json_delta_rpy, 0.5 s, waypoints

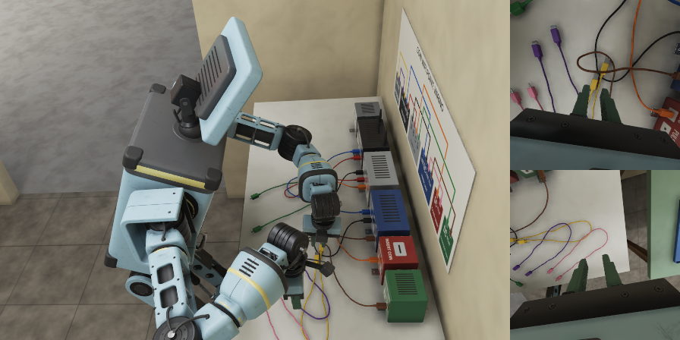R 366 -354 1020, 6 -1 -100, -1 -100 1, 28. L 433 -47 868, -9 19 -98, 99 -5 -10, 21. Base. Camera 393 -1051 2042, -10 75 -65, 99 5 -9

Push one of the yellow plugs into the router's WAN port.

{"right": {"position": {"x": 0.0, "y": 0.6, "z": 0.2}}, "left": {"position": {"x": -7.7, "y": -4.5, "z": -69.3}, "rotation": {"roll": -0.3, "pitch": -5.9, "yaw": -2.0}}, "base": {"forward": 0.0, "left": -0.1, "turn_left": 0.0}}
